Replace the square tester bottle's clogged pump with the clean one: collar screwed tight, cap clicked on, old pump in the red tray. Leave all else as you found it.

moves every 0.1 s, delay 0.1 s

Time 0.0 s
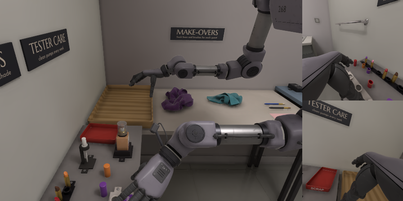C525 R490590476454586476414464535096t515488623i526605624m505606625r484606622l460602603e614556470 L486609342437577511529511595096t515512623i526395624m505394625r484394622l460398603e604559349

hold
Lm500502500
Lm500519499r501511501l500502501
Lm500544485r504542494l505524507
Lm500554462r505562467l511553495
Li500501500m500539457r503548448l512559467
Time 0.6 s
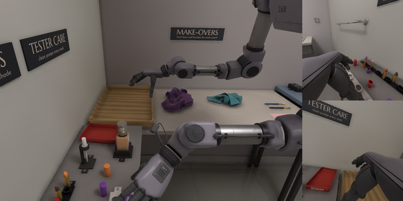C525 R490590476454586476414464535096t515488623i526605624m505606625r484606622l460602603e614556470 L486609342437577511529511595084t515512623i526395624m505430616r487426619l464415609e604559349

Lm500516471r501520459l507536454
Lr500503479l501508468
Li500499500m500501494r500500492l499498486
Lm500500495l500499494
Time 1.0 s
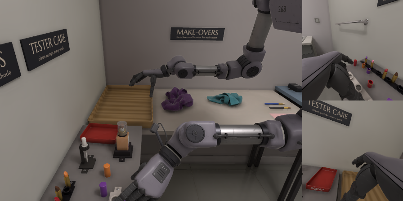C525 R490590476454586476414464535096t515488623i526605624m505606625r484606622l460602603e614556470 L486609342437577511529511595071t515512623i526396624m505457579r489460569l473463564e604559349

Rm500498500
Rm500481499r501490501l500498501
Rm500456485r504458494l505476507
Rm500446462r505437467l511447495
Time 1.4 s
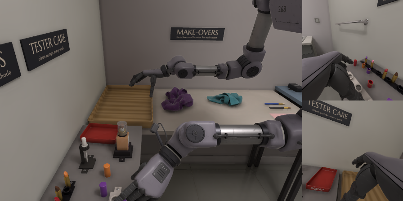C525 R490590476454586476414464535096t515488623i526605624m505592625r485598623l461600604e614556470 L486609342437577511529511595071t515512623i526395625m505457574r489460566l473463560e604559349

Ri500499500m500461457r503451447l512441467
Rm500484471r501480455l507464454
Rl501492468
Ri500501500m500499494r500501493l499502486
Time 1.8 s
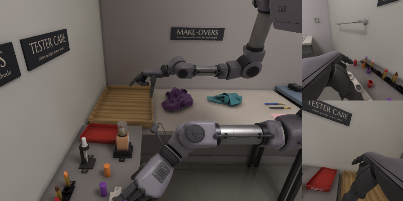C525 R490590476454586476414464535071t515488623i526604625m505544580r489539570l474536569e614556470 L486609342437577511529511595071t515512623i526395625m505457574r489460566l473463560e604559349

Ri500499501m500500495l500501494
R497499499t500503501i499492501r500500499 L497499500500501502500t500497501i500504501
R492497497t500507501i499488501 L493497500499502504500t500493501i499507501
R485494492499499499500t500510501i499488500 L486494500498504508500t500490501i499506501
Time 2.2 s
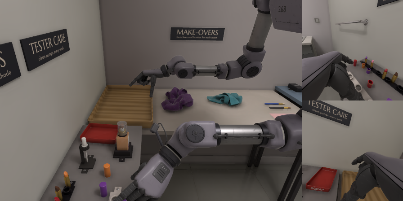C525 R489590476454586476414464535069t515488623i525601626m505543574r489540566l473538560e613556470 L485609342436576511530511595070t515512623i526396625m505457574r489460566l473463560e604559349

R477491488498498498500t500510501i500496500 L479491500498506513500t500494500i500505500
R473488485498497498500t500505500i500497500 L475489502498509516500t500495500i500505500
R472488483499497497500t500505500i500498500 L475488504498511516500
R474489481499496496500t500504500 L477488507499512515500t500493501i500504501r500500499l500500499
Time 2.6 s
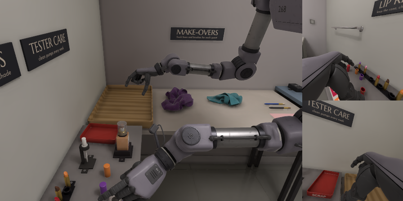C525 R480586471457586472412467533052t515500625i524590626m505543574r489540566l473537560e601558465 L476605343424563516536520591055t515501624i525406626m505457574r489460566l473463560e600559346

R474489479498495496500t500505500i500494500l500500499 L479489509500513514500t500499500i500501500
R476490478498494496500t500513500i499486500m500500497r500500498l500500498 L480488511500514512500t500501500
R477492477498493496500t500501500i500499500m500500501r500500501l500501500 L481489512500514511500
R479494474498492495500t500496500i501506500m500500501r500500501l500500501 L483489513500516510500r500500501l500500501
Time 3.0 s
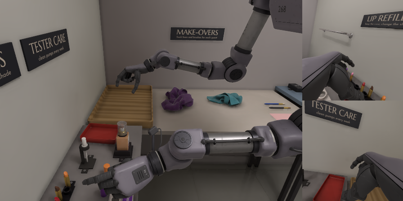C525 R470582462464588468408473527037t515510625i523580626m505543573r489540565l473537559e587558459 L467599348418548531548529583052t515499625i525408626m505457574r489460566l473463559e595559343

R480496473498491494500 L484489515500517509500
R483497472498490494500 L486490516500518507500
R485498473498491494500 L487491517501517505500
R489499474498491494500 L489491517501517504500e485497494
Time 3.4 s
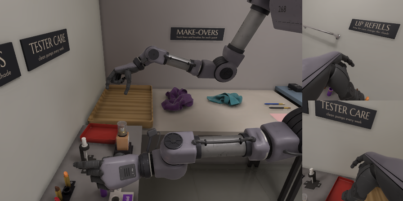C525 R462580451476589461403481515047t515504625i524588626m505543574r489540566l473537560e575555453 L461595355423539550563535569053t515500625i525407626m505457574r489460566l473463560e589559340

R490500475499491494500 L491492516500517502500e485497500
R492500476499491494500 L492493517500518501500e484497499
R493499475498490494500 L492495518499518499500
R494498474498490494500 L493494516499518498500
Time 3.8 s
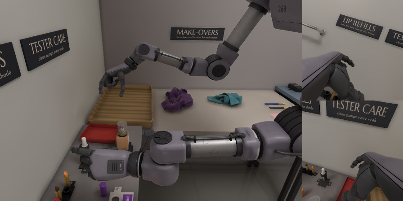C525 R458580440489590457401490503048t515503625i524589626m505543574r489540566l473537560e566552448 L458592363437536568577537552053t515500625i525407626m505457574r489460566l473463560e583557339

R494497476499490495500 L495494517499518496500
R495496475499490495500 L496495516498518494500
R496495475498489495500 L497496516497518493500
R497494476498489495500 L498496515497517492500
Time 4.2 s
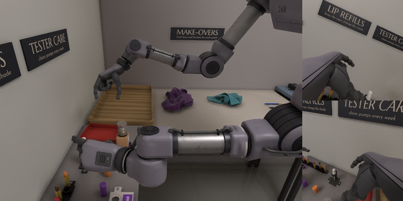C525 R457579429503589454401497489048t515503625i524589626m505543574r489540566l473537560e558547444 L456590370458541581590532530053t515500625i525407626m505457574r489460566l473463560e575555339

R498492477499490496500 L500496513497516491500
R498491477499490496500 L501497512497515490500
R498489478498489496500 L502497510496515489500
R499487478498489496500 L503496509495514488500
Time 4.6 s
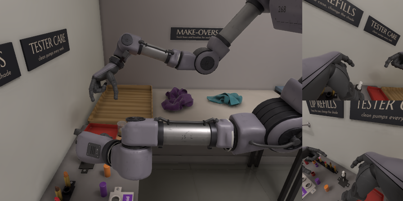C525 R456576421513588454403502476048t515503625i524589626m505543574r489540566l473537560e553543441 L457589375480548585597523510053t515500625i525407626m505457574r489460566l473463560e569552339

R500486479499489497500 L504496507494513487500
R501488482499490497500 L505497505495510488500
R500491487499492498500 L503497502496507491500
R500494492499495499500 L503498501497505494500
